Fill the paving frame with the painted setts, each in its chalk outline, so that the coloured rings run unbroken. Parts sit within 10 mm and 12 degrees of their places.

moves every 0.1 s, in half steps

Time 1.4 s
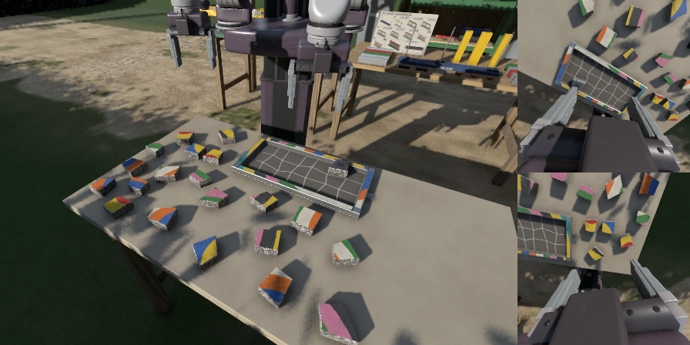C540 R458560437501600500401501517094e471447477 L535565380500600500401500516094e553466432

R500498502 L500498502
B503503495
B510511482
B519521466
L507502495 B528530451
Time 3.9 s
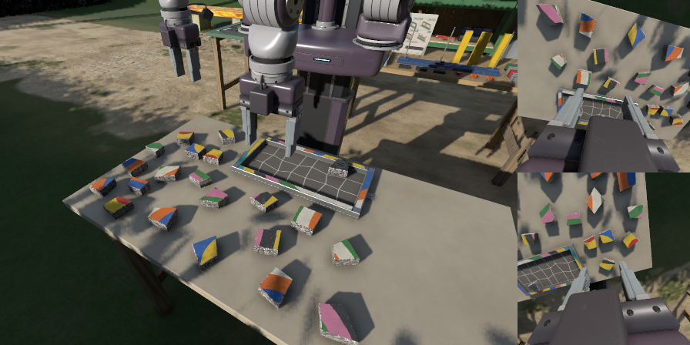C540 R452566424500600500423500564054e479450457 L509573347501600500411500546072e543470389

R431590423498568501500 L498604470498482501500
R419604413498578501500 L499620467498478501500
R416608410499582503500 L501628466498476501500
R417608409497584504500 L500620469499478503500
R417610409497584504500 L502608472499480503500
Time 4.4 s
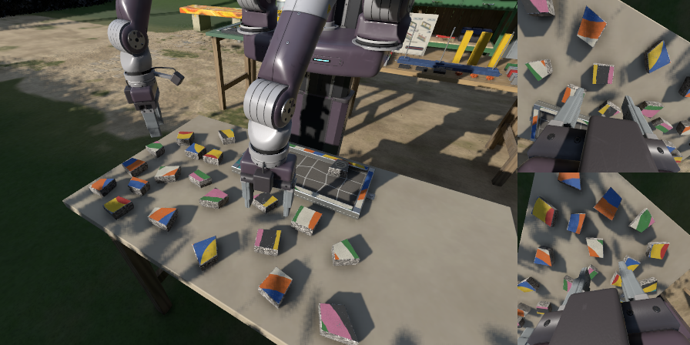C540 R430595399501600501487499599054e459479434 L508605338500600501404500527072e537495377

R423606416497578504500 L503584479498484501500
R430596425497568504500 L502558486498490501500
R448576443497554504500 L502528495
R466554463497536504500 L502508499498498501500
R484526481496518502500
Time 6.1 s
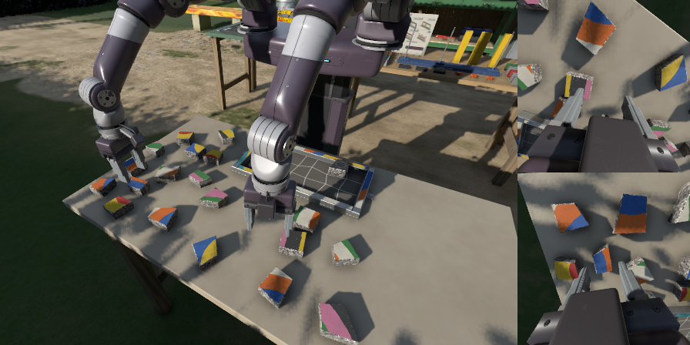C540 R415617383500600500537500593054e450516425 L511616335500600500402500521072e538507374

R499534498500502500500 L568502493500510500500
R502534499 L560510495500508500500
R503528501 L537528498
R501520502 L513542500
R501510502 L503540501
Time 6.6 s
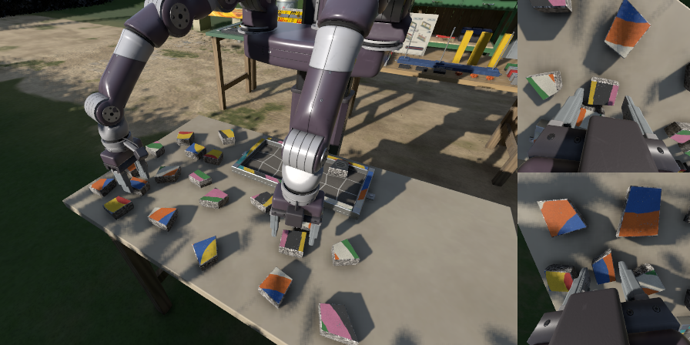C540 R415626382501600500538500592054e450526425 L523622334500600500404500527072e543509370

L501530502
L501514502
hold
hold
hold
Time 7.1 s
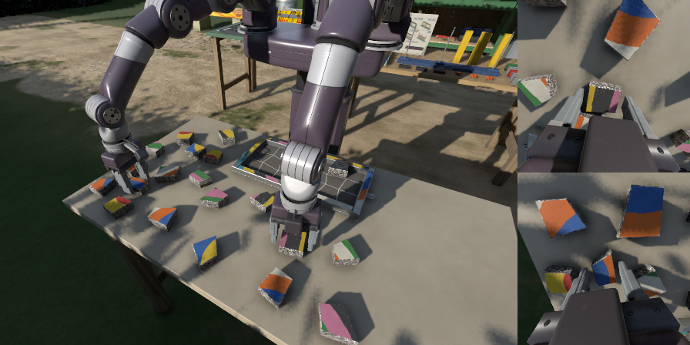C540 R415626382500600500538500592054e450526425 L523626334500600500404500527072e543513370

R501498502500500500470 L501498502500500500470
hold
hold
hold
R504494503 L503494501
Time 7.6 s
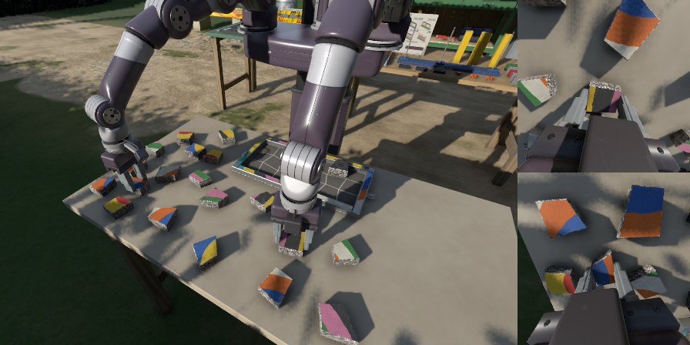C540 R415626382501600500538500592037e450527425 L523626334500600500404500527055e543513370

R504474503 L503470501
R505454502 L503444501498502501500
R523444506499494503500 L513438509498512501500
R549444514500486500500 L527446518500524500500
R581456520502476499500 L544462525502538499500
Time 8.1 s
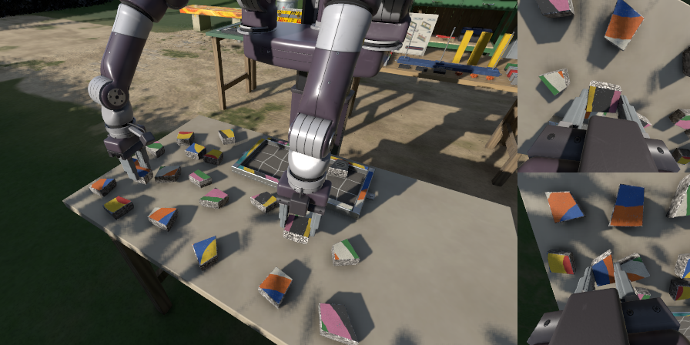C540 R422615384499600499532501595037e452511424 L526614336500600499408500539055e545500371

R606472526502468499500 L555476531502552499500
R621486527500464500500 L562488536500560500500
R626492529501462497500 L567494536500564500500
R627498531501462497500 L566498539499564498500
R627498531501462497500 L566498539499564498500
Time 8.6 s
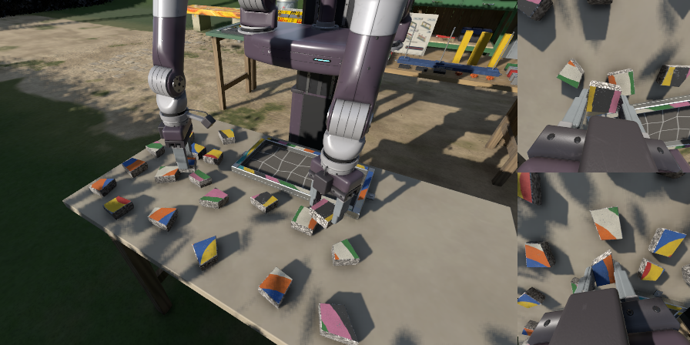C540 R455613392499600499498501600037e467494421 L543612346499600499444500583055e553491372

R628498533502462499500 L566498539501564497500
R627500531502462499500 L566498539501564497500
R629500530501462497500 L566498539500564500500
R628500533501462497500 L564496540500564500500
R628500533501462497500 L564496540499564498500
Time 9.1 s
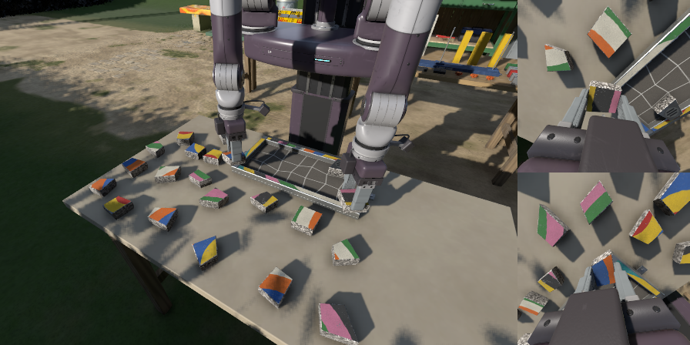C540 R489613400499600500463500593037e489488418 L561612356499600500502500600055e564487371

R627500531499460498500 L564498540499564498500
R626498529499460498500 L564498540502566499500
R625500532502462499500 L565498537502566499500e550496489
R625502532502462499500e560502504 L565500537500564500500e554500491
R624504530500462500500e553504512 L563500538499562498500e554502496
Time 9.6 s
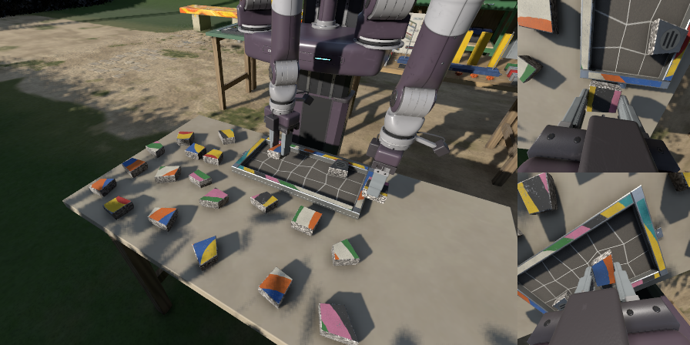C540 R522613409500600501432500574037e516487419 L579613367499600500559501581055e577485369

R619504528498464501500 L560502535499560498500
R607504523498468501500 L552504532499554498500
R582508517500476500500 L539506525499540498500
R555508513500484500500 L526506516499526498500
R528504506 L511504508499514498500
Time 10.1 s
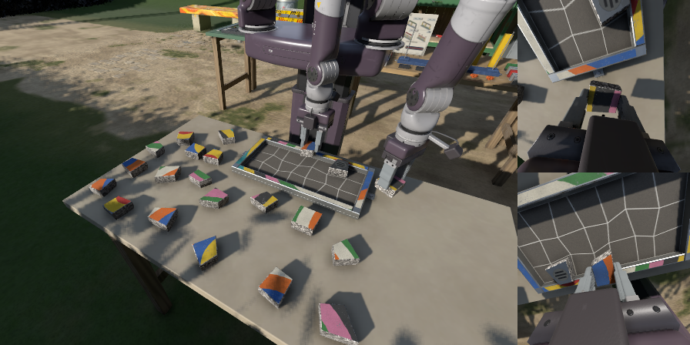C540 R545615414500600500417500556037e536489425 L590615373500600499585501553055e589487370

hold
R501500502
L499496503
hold
hold
